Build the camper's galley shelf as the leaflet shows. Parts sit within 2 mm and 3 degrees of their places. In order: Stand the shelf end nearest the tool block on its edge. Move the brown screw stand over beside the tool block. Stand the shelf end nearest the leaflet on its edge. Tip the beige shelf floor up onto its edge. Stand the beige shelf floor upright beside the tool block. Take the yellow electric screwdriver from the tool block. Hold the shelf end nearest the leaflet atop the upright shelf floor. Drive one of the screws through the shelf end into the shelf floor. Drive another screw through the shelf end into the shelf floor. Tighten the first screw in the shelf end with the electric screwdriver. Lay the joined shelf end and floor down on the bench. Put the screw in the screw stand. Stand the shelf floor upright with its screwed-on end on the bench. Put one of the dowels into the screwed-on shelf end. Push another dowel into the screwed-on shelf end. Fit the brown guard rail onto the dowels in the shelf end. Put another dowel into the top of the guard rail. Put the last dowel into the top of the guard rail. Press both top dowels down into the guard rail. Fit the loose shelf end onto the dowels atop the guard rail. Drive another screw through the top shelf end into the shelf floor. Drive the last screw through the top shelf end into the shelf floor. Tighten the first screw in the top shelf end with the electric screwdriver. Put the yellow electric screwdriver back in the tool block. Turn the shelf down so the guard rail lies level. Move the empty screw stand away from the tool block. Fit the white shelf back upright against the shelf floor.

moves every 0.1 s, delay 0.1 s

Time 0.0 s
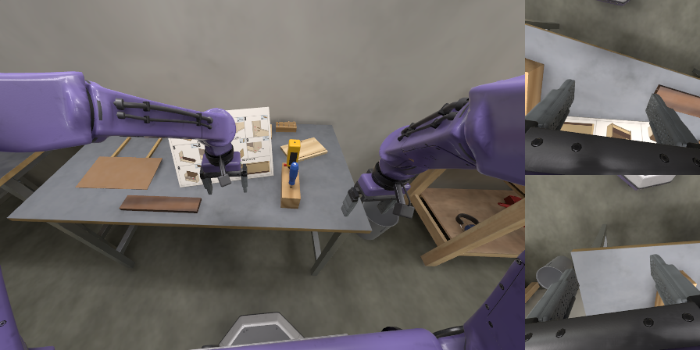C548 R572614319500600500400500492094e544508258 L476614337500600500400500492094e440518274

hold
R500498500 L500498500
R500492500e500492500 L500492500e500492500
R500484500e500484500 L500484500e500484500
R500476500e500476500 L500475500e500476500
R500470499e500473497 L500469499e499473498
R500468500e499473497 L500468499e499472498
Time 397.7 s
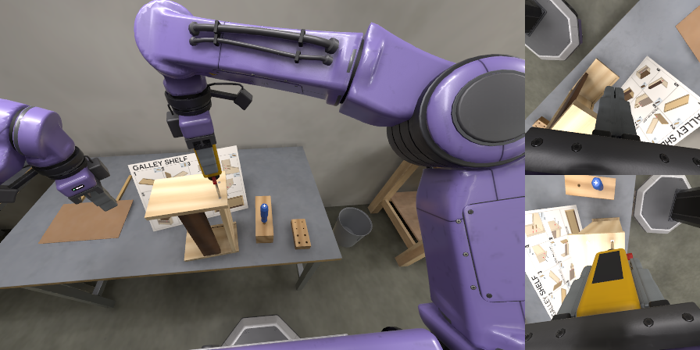C548 R473573324500600502531502405046e550527292 L409598313500600501434499576000e370568243

R500483501
R500475500
R501478498
R501487497
hold
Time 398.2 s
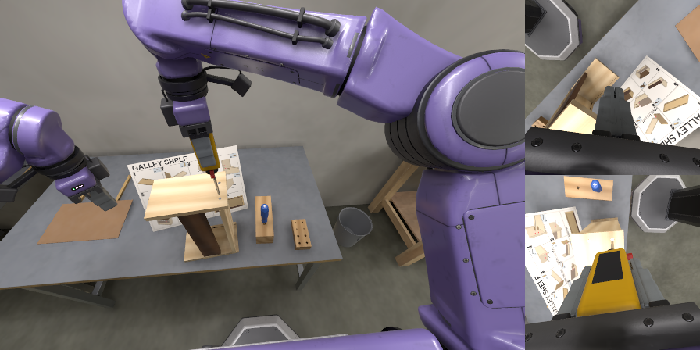C548 R473567324501600500529500404046e548525289 L410598312500600501434500576000e370567242

hold
hold
hold
R514493514500508500500
R527487528501516500500
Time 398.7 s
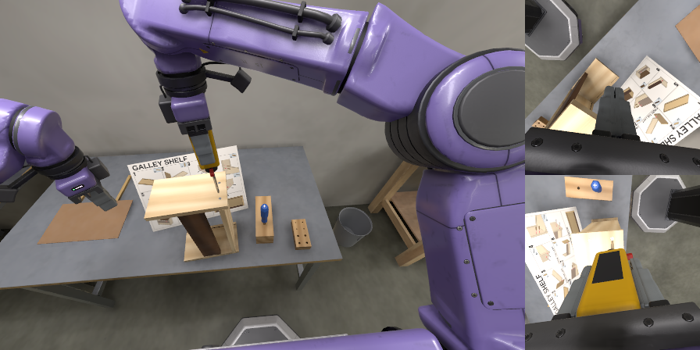C548 R473566324501600500529500404046e548525288 L410598312500600501434500576000e370567241

R535488539501522500500
R535497540501523500500
R531509537500523500500e512507509
R526520532500523500500
R521530527500523500500
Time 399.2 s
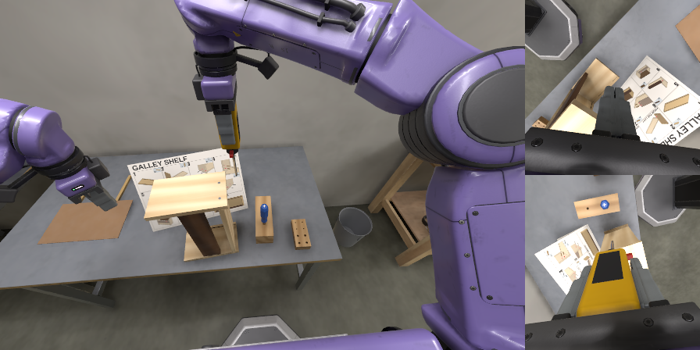C548 R485564338501600500501500400046e552525290 L409598312500600501434500576000e370567242

R517539523500523499500
R515546520500523500500
R513552517500523500500
R512554515501523500500e510512511
R512554513500523500500
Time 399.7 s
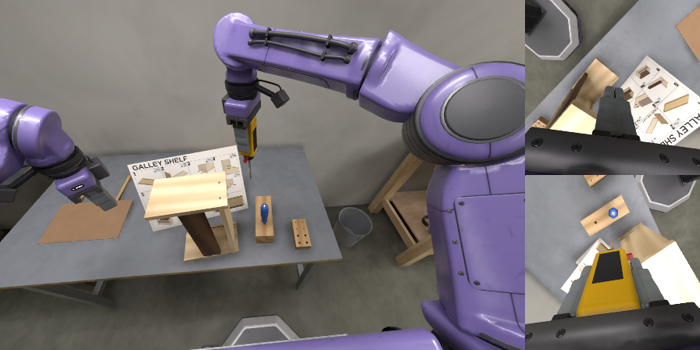C548 R493581349501600499467500406046e557529295 L409598312500600501434500576000e370567242

R512550512500523500500
R513545511500523500500
R512540511500523500500
R511536510500523500500
R510533509500523500500
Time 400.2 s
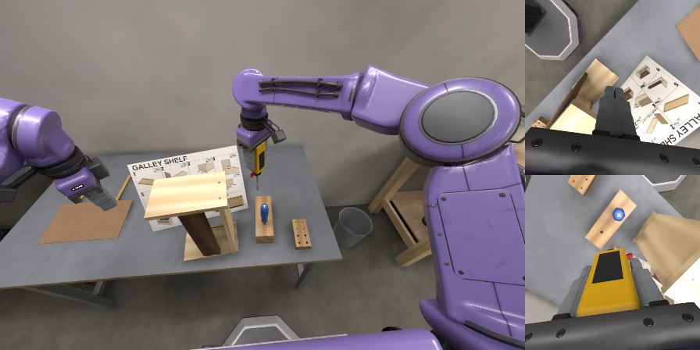C548 R498603354501600499436500423046e559534299 L409598312500600501434500576000e370567242

R509531508500523500500e499509506
R508530508500523500500e498510506
R507529507501523500500e498509506
R506528507501523500500
R504527506501523500500
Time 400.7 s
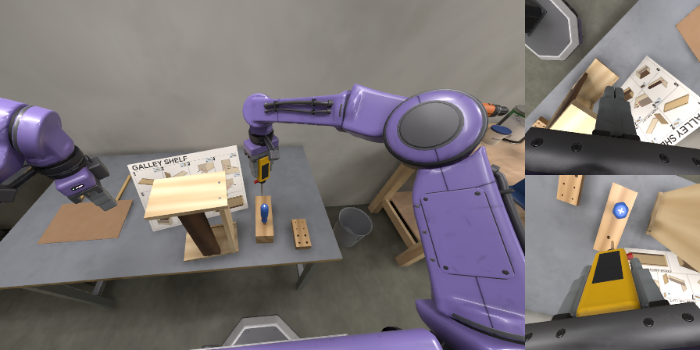C548 R502617358501600498414500450046e558538301 L409598312500600501434500576000e370567242

R504527505500523500500
R502526504500523500500
R502526504500523500500
R502524504501522500500
R502517502501515500500
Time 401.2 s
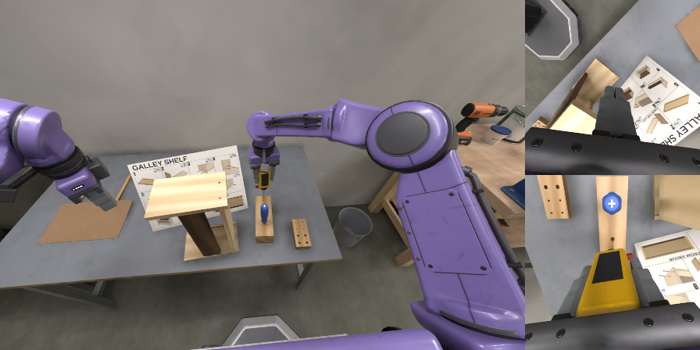C548 R504630361500600499402500482046e554542303 L410598312500600501434500576000e370567242

R500507501501508500500
hold
hold
hold
R500505499
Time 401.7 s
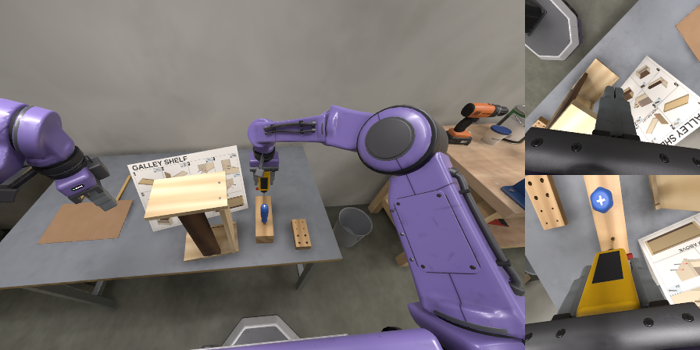C548 R504634362500600500400500496046e553543304 L409598312500600501434500576000e370567242

R500510499
R499514498
R499513499
R500511499
R500509500
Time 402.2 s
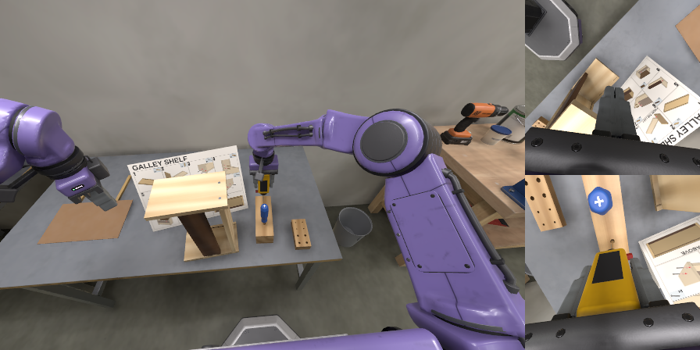C548 R503639361500600499400500496046e552545304 L409598312500600501434500576000e370567242

R500506500500500501500
hold
hold
hold
hold
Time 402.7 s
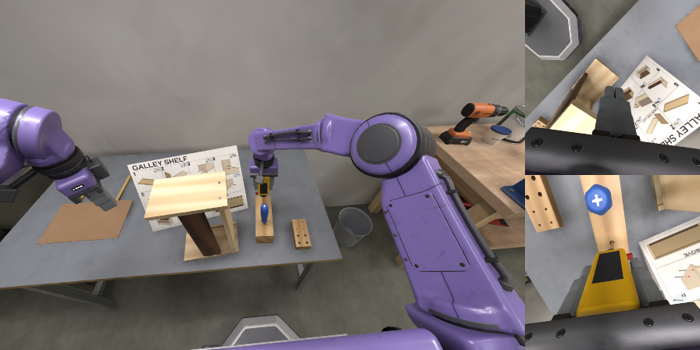C548 R503642361499600500400499496046e552547305 L409598312500600501434500576000e370567242

hold
hold
R500498499
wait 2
R500511499
R500523499499500500500
R500532499e497521508
R500543499e497526509
R500548499
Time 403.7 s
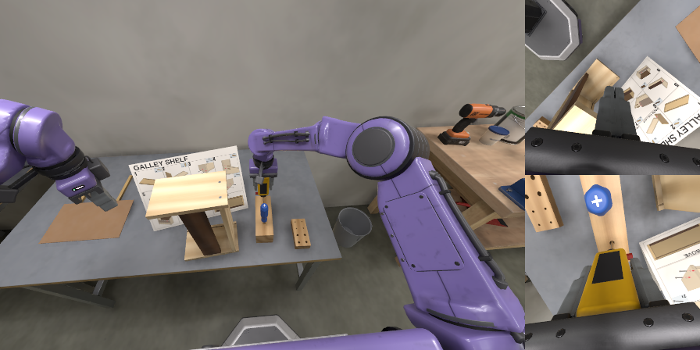C547 R503644364500600501400500496046e551549308 L409598313500600501434499576000e370568245

R499529503
R500509501
R500500498
hold
hold
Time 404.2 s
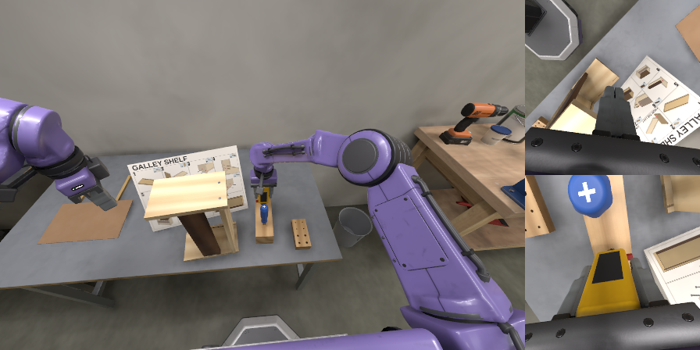C548 R503655362500600499400499496046e550556309 L409598312500600501434499576000e370567242

hold
hold
hold
R500499499501500500524
hold
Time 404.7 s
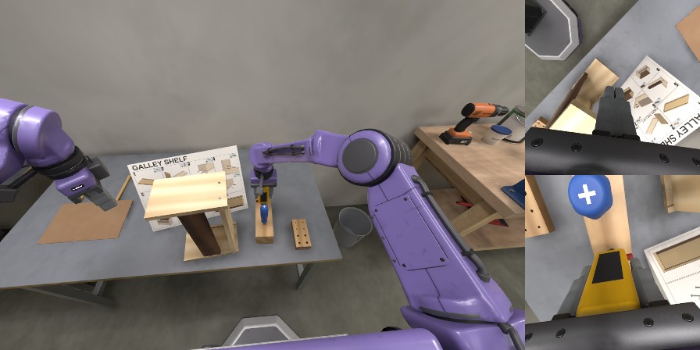C548 R503656361500600499400500496046e550556308 L409598312500600501434500576000e370567242

hold
hold
R500495500
R500485499
R500470499
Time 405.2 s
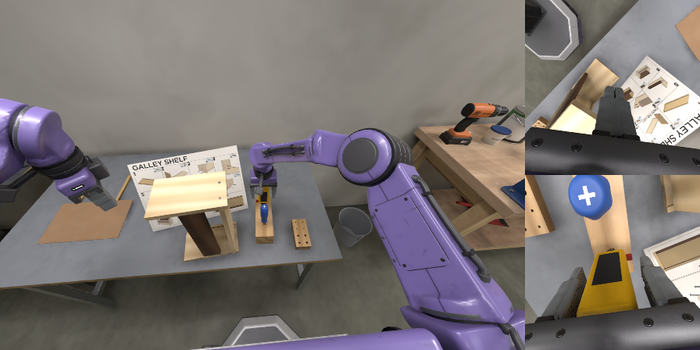C548 R503654361500600499400500496070e550555308 L410598312500600501434500576000e370567242

R500457499
R500448500
R500444500
R501454500
R501472500
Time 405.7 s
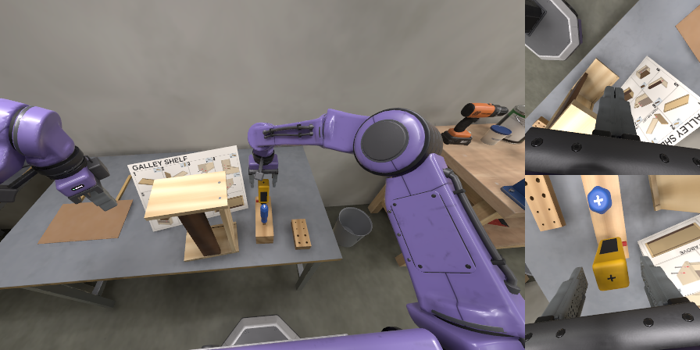C548 R503635361500600500400500496070e552545304 L409598312500600501434500576000e370567242

hold
hold
hold
hold
hold
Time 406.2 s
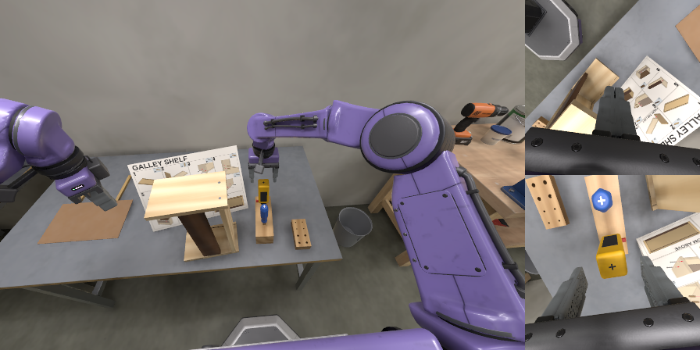C548 R503630361500600499400500496070e553541303 L410598312500600501434500576000e370567242

L493500515505505502506
L487501532511511504507
L481500544514515506500
L480499548515516506505
L479497548516517507500
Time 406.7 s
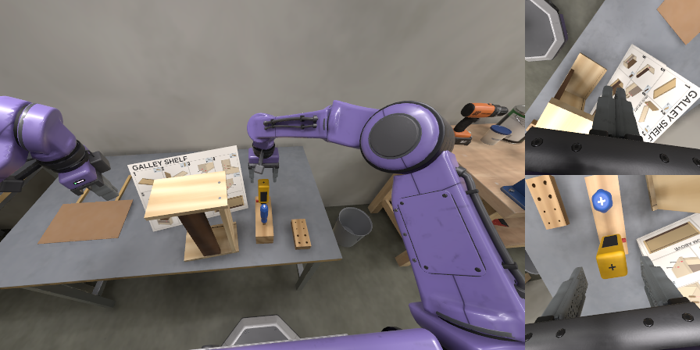C548 R503630361500600499400500496070e553541303 L405598323496599512444488582008e370567244

L478495548516517507503
L477494546516517508500
L477493546516516508503
L478494544516516508500
L479496541517516507503
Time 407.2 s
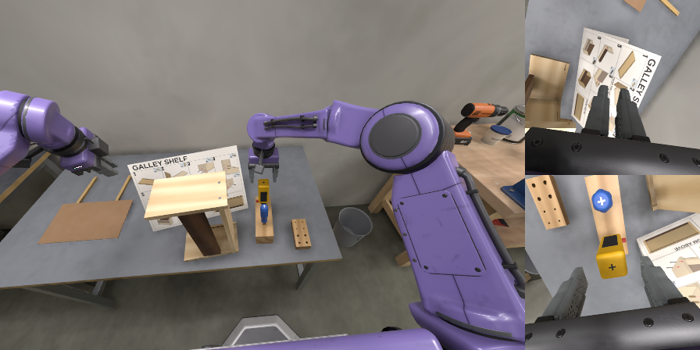C548 R503630361500600499400500496070e553541303 L395596343492593535468464588014e371566247

L483499537517516508500
L486501533517516508500
L491504528516516508500
L495507524516516508505
L499510520516516508500
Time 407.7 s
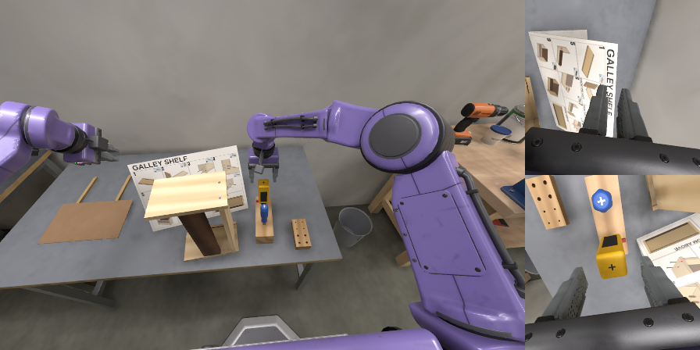C548 R503630361500600499400500496070e553541303 L389597358493581558494442581022e371568247

L503512517516516508500
L506514514516516508500
L508516511516516508503
L509518509516516508500
L510518507516516508500
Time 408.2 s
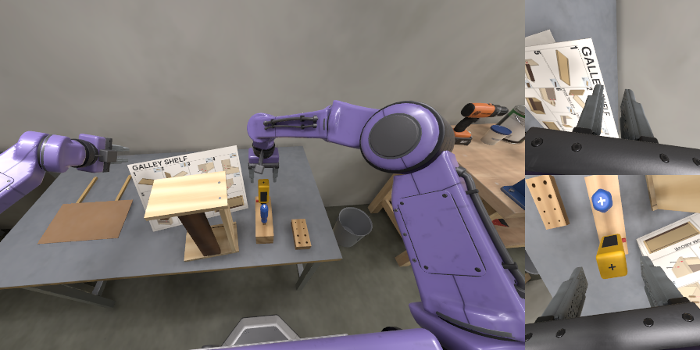C548 R503630361500600499400500496070e553541303 L391603364500565576519426564025e369572242

L511519504516516507500
L512519502515516507504
L512520501515516507500
L514520499515516508500
L514521497516516508500
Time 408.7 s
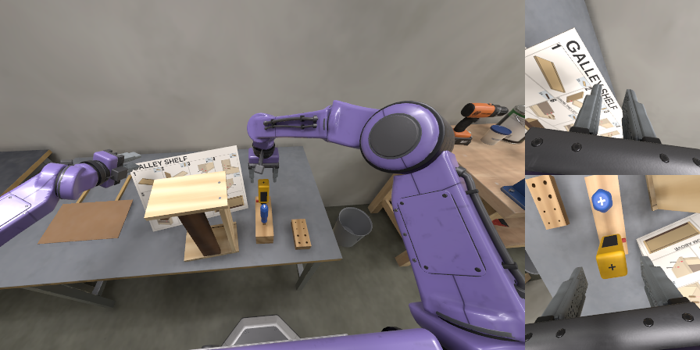C548 R503630361500600499400500496070e553542303 L395611366514547587541417539029e369576237

L514520496515516507500
L509514497510511505500
hold
L502501500502502501500
hold
